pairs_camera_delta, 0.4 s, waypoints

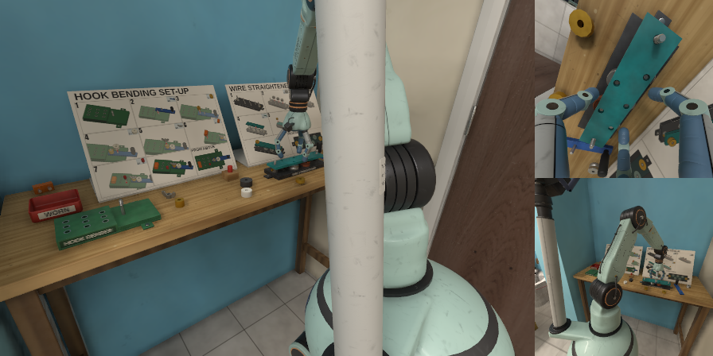R 96 -83 955, -2 91 42, -60 -35 72, 79, tips 0 -48 147, 41 24 147, -41 24 147. Base. Camera 364, 2 -91 -41

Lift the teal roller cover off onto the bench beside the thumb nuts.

position x=+0 y=+13 z=+6 rotation rx=+0.1 ry=+0.0 rz=+0.0 grip=+1 thumb thumb_x=+0 thumb_y=+0 thumb_z=+0 index index_x=+0 index_y=+1 index_z=+0 middle middle_x=+0 middle_y=+0 middle_z=+0 | base forward=+0 left=+0 turn_left=+0.0
